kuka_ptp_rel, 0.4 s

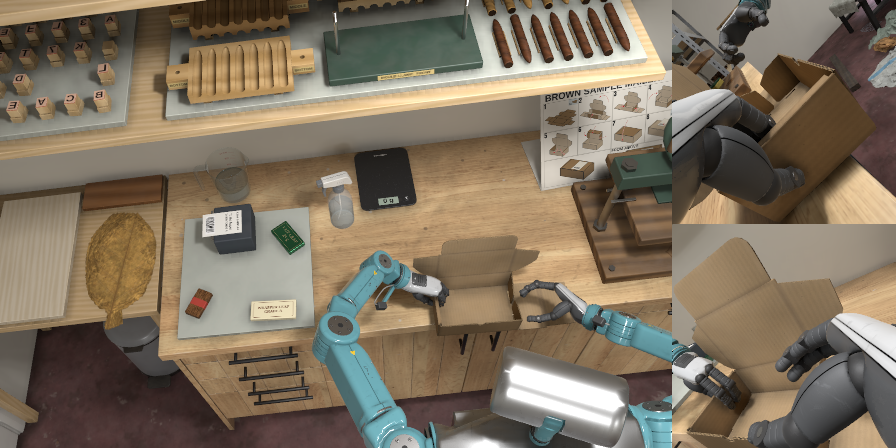R joints 41 66 -68 116 17 3 121, 436 -127 130, 0 96 -29, 100 0 0, 55, tips 15 12 124, 21 81 125, 4 82 125. L joints 86 27 -112 60 -24 55 83, 514 95 42, -3 -24 -97, 14 96 -24, 4, tips 15 -40 123, 22 -60 125, 4 -58 126. Torso joints 382. Base. Camera -240 290 1676, 54 2 -84, -8 -99 -8

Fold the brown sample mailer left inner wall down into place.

R: PTP_REL {A1 -37.88, A2 -2.61, A3 37.38, A4 4.17, A5 -1.70, A6 -4.36, A7 -5.34}
R: GRIP(55.1)
L: PTP_REL {A1 0.05, A2 0.06, A3 -0.03, A4 0.18, A5 -0.03, A6 -0.10, A7 0.05}
L: GRIP(0.0)
